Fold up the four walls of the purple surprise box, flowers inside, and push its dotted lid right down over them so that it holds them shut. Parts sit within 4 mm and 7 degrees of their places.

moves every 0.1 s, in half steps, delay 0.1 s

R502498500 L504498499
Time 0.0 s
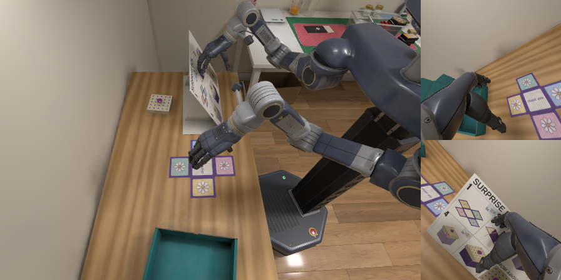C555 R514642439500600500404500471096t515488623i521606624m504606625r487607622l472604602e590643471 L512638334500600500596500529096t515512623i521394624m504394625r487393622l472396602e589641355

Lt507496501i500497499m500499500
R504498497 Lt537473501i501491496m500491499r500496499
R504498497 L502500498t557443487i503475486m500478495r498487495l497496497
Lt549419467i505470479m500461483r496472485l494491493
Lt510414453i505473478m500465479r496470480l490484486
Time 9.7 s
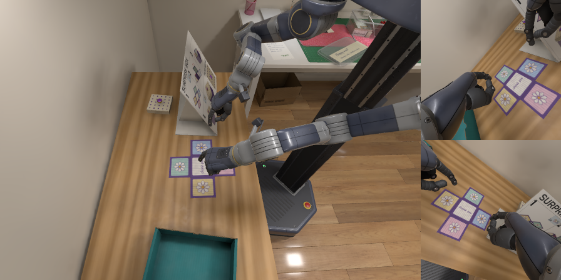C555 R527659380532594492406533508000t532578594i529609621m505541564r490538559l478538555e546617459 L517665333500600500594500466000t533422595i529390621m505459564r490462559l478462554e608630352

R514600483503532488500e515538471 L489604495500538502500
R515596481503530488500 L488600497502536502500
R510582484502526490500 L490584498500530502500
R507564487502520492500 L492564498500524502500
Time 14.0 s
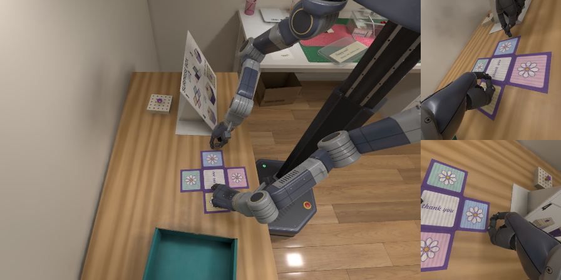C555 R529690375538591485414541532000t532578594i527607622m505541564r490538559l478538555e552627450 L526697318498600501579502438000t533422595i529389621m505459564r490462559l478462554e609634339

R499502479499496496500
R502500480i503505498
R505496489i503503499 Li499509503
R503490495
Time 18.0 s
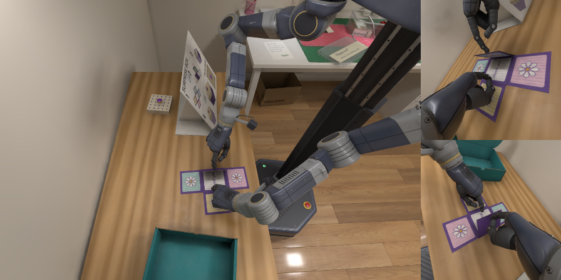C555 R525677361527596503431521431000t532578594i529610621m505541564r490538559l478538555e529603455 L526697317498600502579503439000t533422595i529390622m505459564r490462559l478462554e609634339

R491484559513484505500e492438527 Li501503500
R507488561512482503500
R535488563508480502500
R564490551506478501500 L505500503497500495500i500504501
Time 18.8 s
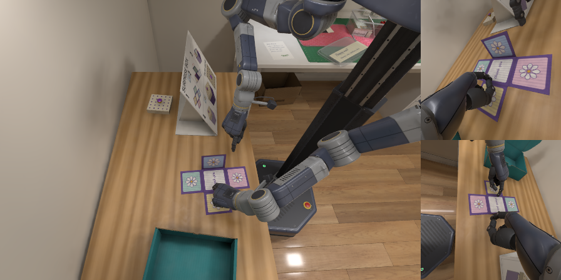C555 R543674377519596521452528417000t532578594i529610621m505541564r490538559l478538555e532592463 L527694316500600500580500440000t533422595i529394622m505459564r490462559l478462554e609634339

R559528431505478503500 L513508478
R538534421506478501500 L503516495i500498500
R527536416506478501500 L502520500i500499500
R520532422506480501500 L502516502
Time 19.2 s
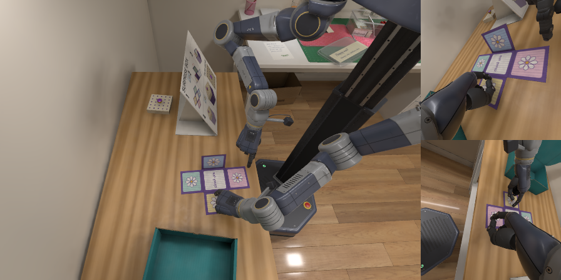C555 R554682360512595530469532411000t532578594i529610621m505541564r490538559l478538555e525612440 L529696312500600500580501440000t533422595i529390621m505459564r490462559l478462554e610635337

R515526436504484501500
R508516457502490502500 Li499500500
R502506480
hold
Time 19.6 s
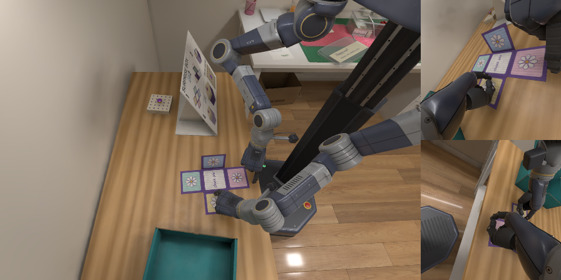C555 R556686350509594533476534409000t532578594i529610621m505541564r490538559l478538555e523617428 L529697312498600501580502440000t533422595i529390621m505459564r490462559l478462554e610635337

hold
hold
R500500500500498500500 Li499501500
R500502500
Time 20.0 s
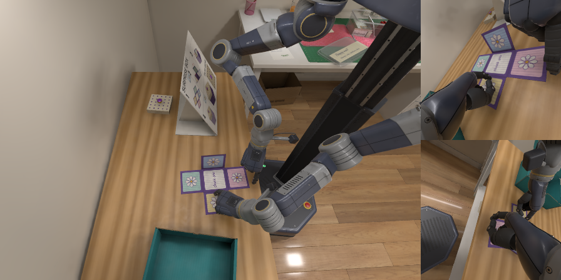C555 R556686350508594533476534409000t532578594i529610621m505541564r490538559l478538555e523617428 L529697312498600501580502440000t533422595i529390621m505459564r490462559l478462554e610635337

R497514503500496500500 Li499501501
R497528505500494500500e496496499 Li498502501
R497528503
R498520502500498500500
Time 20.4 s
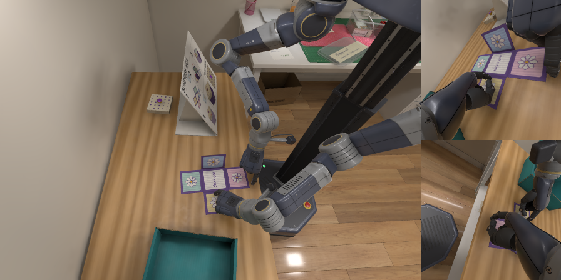C555 R555690351507594533479534408000t532578594i529610621m505541564r490538559l478538555e523617427 L529697312498600502580502440000t533422595i529390621m505459564r490462559l478462554e610635337

R496510499
R490504500 Li499502501
R484504500i500501500
R480502500
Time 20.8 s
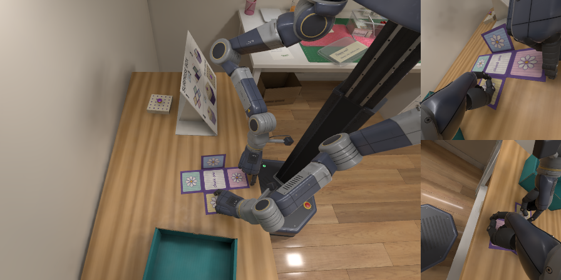C555 R554691350507594532480533408000t532578594i530609621m505541564r490538559l478538555e523616428 L529697312498600501580502440000t533422595i528390621m505459564r490462559l478462554e610635337

R485498501
R492494500i498502500
R496486501i497502499 Li500504502
R496480499i497503499
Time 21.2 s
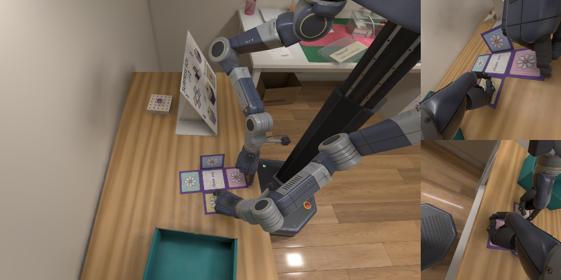C555 R551690350508594533480534408000t532578594i531608622m505541564r490538559l478538555e522615428 L529697312498600501580502440000t533422595i528388620m505459564r490462559l478462554e609635337

R498476500499502512500i496503499
R498472500499502524500 Li501505502
R496468499497502530500i496503499
R492468498496502534500
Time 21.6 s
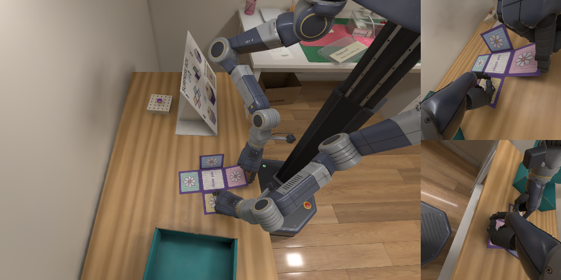C555 R551684350495595532476530408000t532578594i530608622m505541564r490538559l478538555e522615426 L529697312498600501580502441000t533422595i528387621m505459564r490462559l478462554e609635337

R490474500495502530500i496504499 Li502506503
R490480500497502524500 Li502507503
R490484500497502522500i497503499 Li502508503
R490484498498500520500i499503498 L508508502i502508502
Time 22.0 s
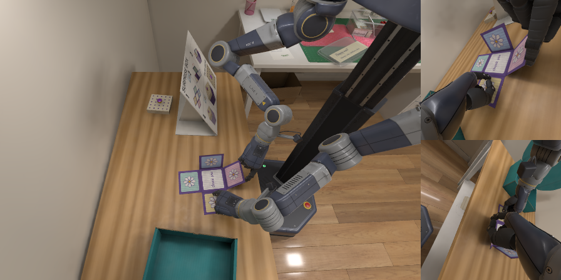C555 R548679350477593529471522407000t532578594i527612621m505541564r490538559l478538555e522616423 L528697312498600501581502441000t533422595i528388621m505459564r490462559l478462554e609635337

R480478498500498516500 Li502508502
R468474495503494513500i500501499
R456476494505492507500i500498501
R446484494503490503500i501498501 Li501508503
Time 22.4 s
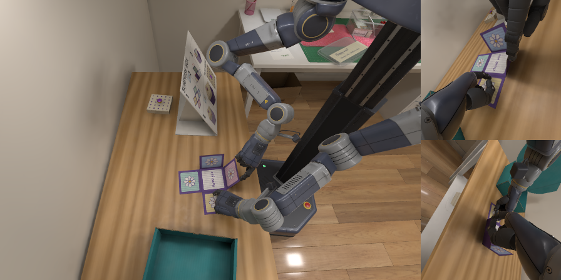C555 R541675349467590529472520406000t532578594i527613620m505541564r490538559l478538555e519613422 L528697312498600501581502441000t533422595i529389621m505459564r490462559l478462554e610635337

R436492494504488499500i501498501e474452517
R432498491505488495500i501498501e474450515 Li501509503
R432508491505490495500i501498501
R436518492505490495500
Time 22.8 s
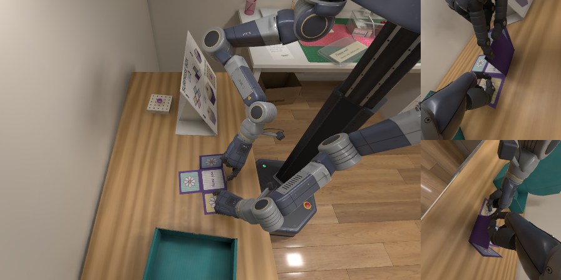C555 R526675347467590530481524405000t532578594i528610621m505541564r490538559l478538555e514604426 L528697312498600501581502441000t533422595i529389621m505459564r490462559l478462554e610635337

R444528494506490493500 Li501509503
R452534493504488493500i500499500
R462538494503490495500 Li501509503
R472538496503492497500 Li501510503
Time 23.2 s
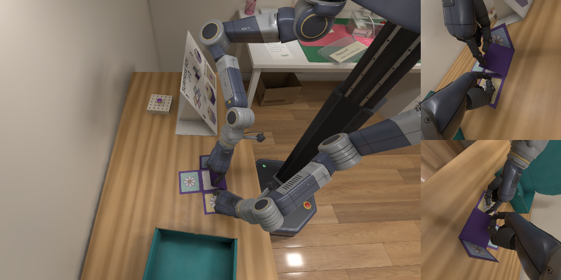C555 R515682346469590530490529405000t532578594i529609622m505541564r490538559l478538555e512600425 L528697312498600501581502441000t533422595i529389621m505459564r490462559l478462554e610635337

R486532497503494497500
R494522499500496498500
R500510500
R502502500i500501500
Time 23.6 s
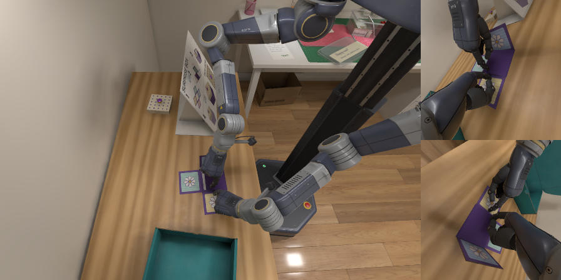C555 R512687345470590530494530405000t532578594i529609621m505541564r490538559l478538555e512601424 L528697312498600501581502441000t533422595i529390621m505459564r490462559l478462554e610635337

hold
hold
Li500510503
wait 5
Ri500500499
hold
hold
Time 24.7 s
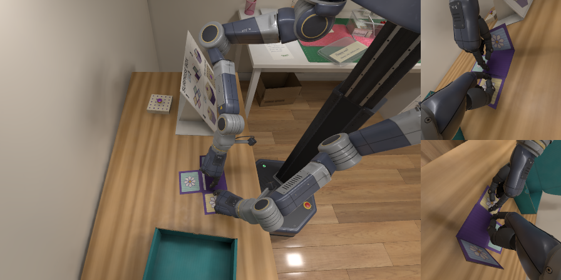C555 R512687345470590530494530405000t532578594i529610621m505541564r490538559l478538555e513601424 L528697312498600501581502441000t533422595i529390621m505459564r490462559l478462554e610635337

R502496500i500499500
R500484500500502498500e493484496 Li500510503
R502472500499504496500i500500501
R516460502498508489500
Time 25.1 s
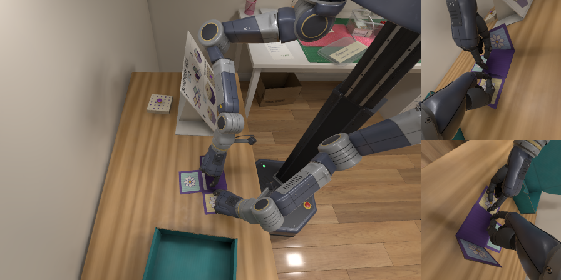C555 R512685345471591530493530405000t532578594i529609621m505541564r490538559l478538555e512600424 L528697312498600501581502441000t533422595i529390621m505459564r490462559l478462554e610635337

R532454505499512485500
R544456506499516485500
R552464508499516485500
R552474506499514487500
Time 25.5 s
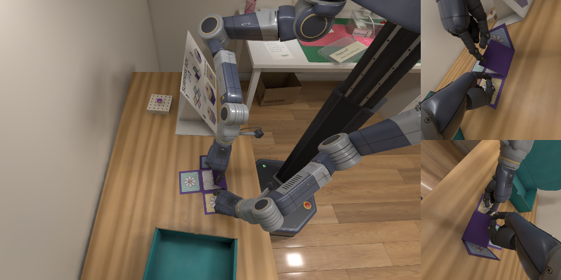C555 R521675347485594531486529405000t532578594i529610622m505541564r490538559l478538555e512597428 L528697312498600501580502441000t533422595i529390621m505459564r490462559l478462554e610635337

R550484505501512488500e502506500
R546492504500510490500e502506498
R542490505500510492500
R539464509502512492500
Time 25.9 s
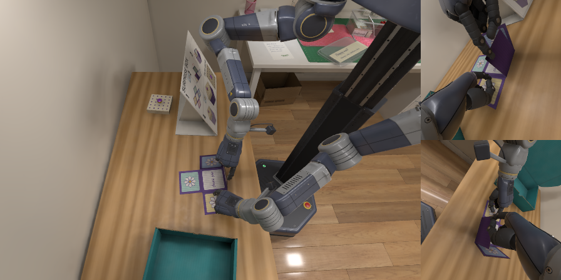C555 R531673348495595532480530407000t532578594i529610622m505541564r490538559l478538555e513598429 L528697312498600501580502441000t533422595i529390621m505459564r490462559l478462554e610635337

R528440511504512493500
R477450503505514495500 Li500510503
R424476493505514495500
R398494487506514493500
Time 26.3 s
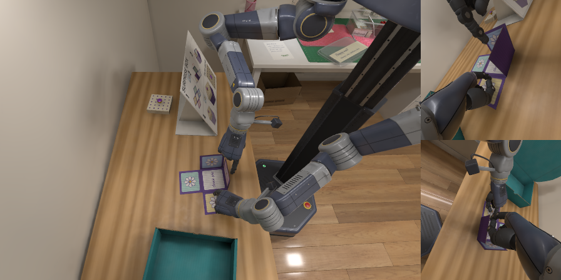C555 R530663349502594534473533410000t532578594i529610622m505541564r490538559l478538555e512596429 L529697312498600501580502441000t533422595i529390621m505459564r490462559l478462554e610635337

R397500485506514493500e489482485
R397504483505514495500e489486477 Li499510503
R398510481503516495500e491496469
R402518480503516495500
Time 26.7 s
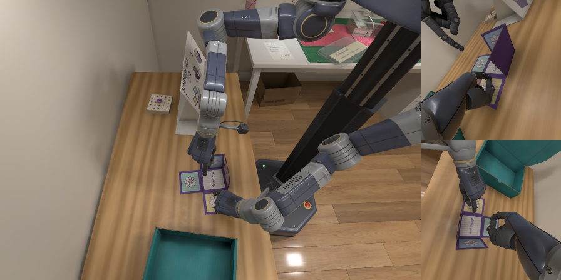C555 R507664346511592537466539414000t532578594i529610622m505541564r490538559l478538555e510592427 L528697312498600501580502441000t533422595i529391621m505459564r490462559l478462554e610635337

R408528479505514495500
R424552481505514497500
R446574484503514497500
R472576488503512497500e509532453
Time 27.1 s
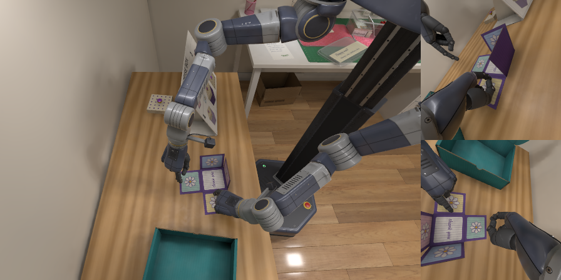C555 R487675341521590539457544421000t532578594i529610622m505541564r490538559l478538555e510597414 L528697312498600502580502440000t533422595i529391621m505459564r490462559l478462554e610635337

R492564492502508498500e508524465
R501536496 Li499509502
R502510498500502502500
hold
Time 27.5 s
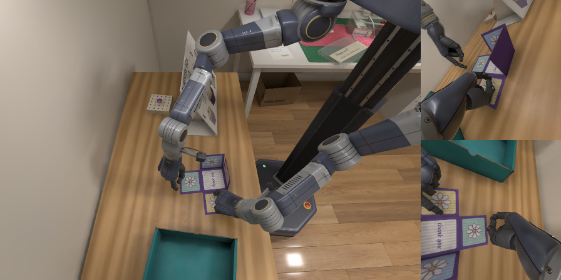C555 R486684340523589539455545423000t532578594i529610622m505541564r490538559l478538555e511601410 L528697312498600502580502440000t533422595i529391621m505459564r490462559l478462554e610635337

Li500510503
hold
Re492478492
Re483456484
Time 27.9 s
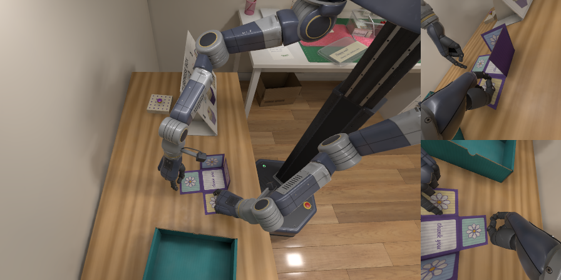C555 R486684340523589539455545423000t532578594i529610622m505541564r490538559l478538555e510599409 L528697312498600501580502440000t533422595i529391621m505459564r490462559l478462554e610635337

R502498498e484446482
Re486448478 Li499510504
Re489450475
Re491450467 Li499509503
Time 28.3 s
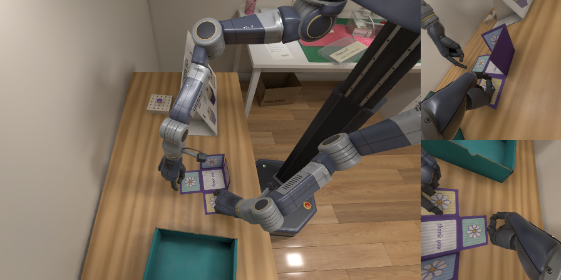C555 R486684340523589539454545423000t532578594i529610622m505541564r490538559l478538555e507587405 L528697312498600502580502440000t533422595i529391622m505459564r490462559l478462554e610635337

Re494454464
Re497460467
Re500466471 Li500509503
hold
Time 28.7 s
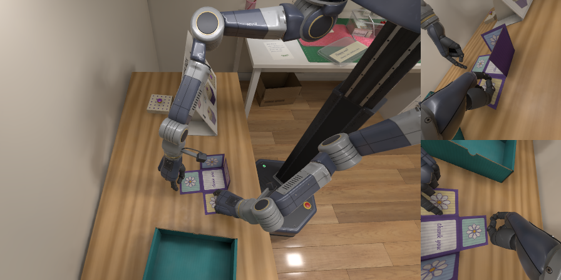C555 R486684340523589539454545423000t532578594i529610622m505541564r490538559l478538555e506578398 L528697312498600502580503440000t533422595i529391622m505459564r490462559l478462554e610635337

hold
Li500509503
hold
Li500508502
R502504498
R500518498500498500500
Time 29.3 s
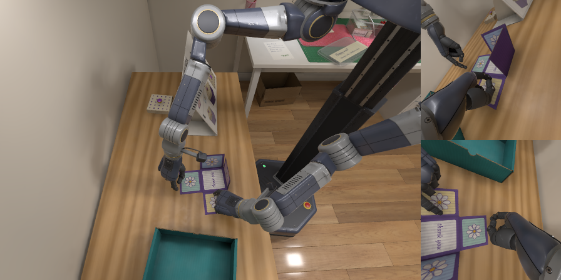C555 R486684340523589539454545423000t532578594i529610622m505541564r490538559l478538555e506577397 L528697312498600502580503440000t533422595i529391622m505459564r490462559l478462554e610635337

R498526498e504540499
R500524498e504538499 Li499508502
R504516501e503526503
R510506500e501518504
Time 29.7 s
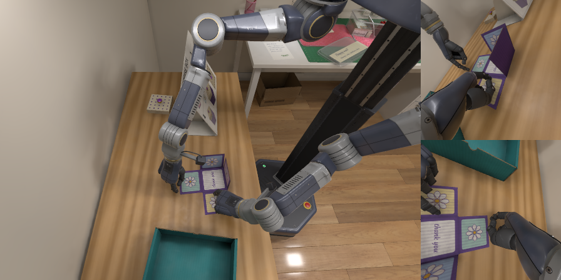C555 R485689340523589539455545423000t532578594i529609622m505541564r490538559l478538555e507584398 L528697312498600501580502440000t533422595i529391621m505459564r490462559l478462554e610635337

R518504504502500500500e501510506
R526504504e501504506
R528502504e500506508 Li500509503
R520498504i502499500e500508508
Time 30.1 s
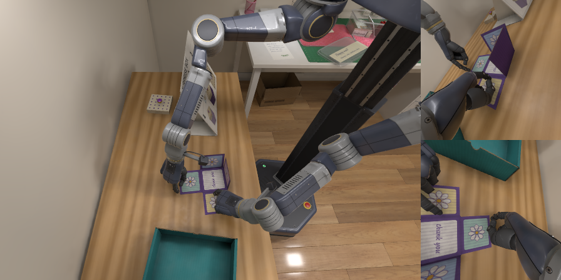C555 R487689340522590538454544423000t532578594i527611621m505541564r490538559l478538555e506584400 L529697312498600501580502440000t533422595i528390621m505459564r490462559l478462554e610635337

R510492502e501504506
R508484500i503497501
R508478500501498496500i503496501 Li499508503
R510474500502498492500i504495502 Li499507503
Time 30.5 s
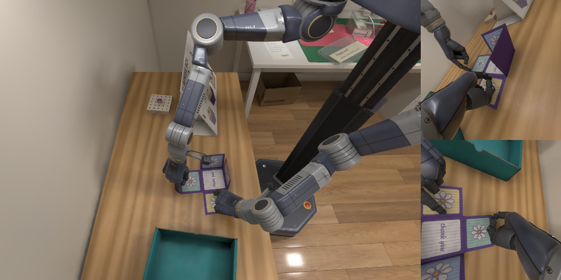C555 R489688340522589539454545423000t532578594i527613620m505541564r490538559l478538555e506584402 L528697312498600502580503440000t533422595i529391621m505459564r490462559l478462554e610635337

R512468501503498486500
R514464501502498482500i504494502
R518462500502498480500 Li499506502
R524462501503498478500i505493502
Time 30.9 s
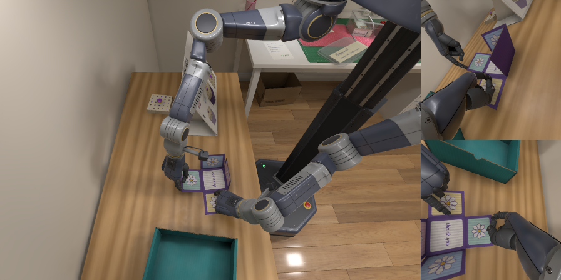C555 R490680340530587540458550424000t532578594i527612620m505541564r490538559l478538555e506582404 L529697312498600502580503440000t533422595i529392622m505459564r490462559l478462554e610635337

R528464504502494480500 Li498505502
R534468506500488484500i505493502e498492508
R541476509497482485500e498494510 Li498505501
R548488513495476487500i504494502e500502518 Li498504501
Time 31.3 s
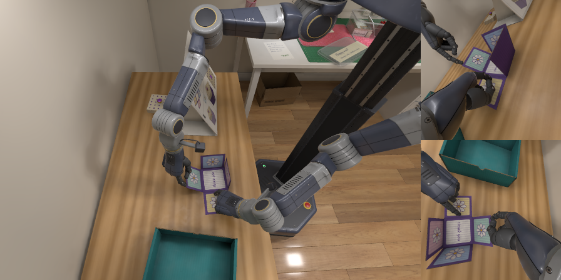C555 R494673341538583540465553422000t532578594i528610621m505541564r490538559l478538555e505580406 L529697312498600502580503440000t533422595i529391622m505459564r490462559l478462554e610635337

R554500514492474488500i504494502
R562512516495472487500
R562526516497470487500i499499501
R551530509492472488500i499500500
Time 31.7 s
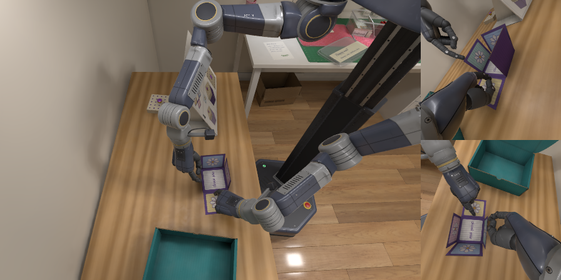C555 R505672344537584540486548413000t532578594i533604623m505541564r490538559l478538555e506583413 L529697312498600502580503440000t533422595i528391622m505459564r490462559l478462554e610635337

R543530508490474490500i500502500
R537538508490474490500i500502500e510538502 Li499504501
R529546507488476491500i499503499e511542496
R520550504488478491500i498502500
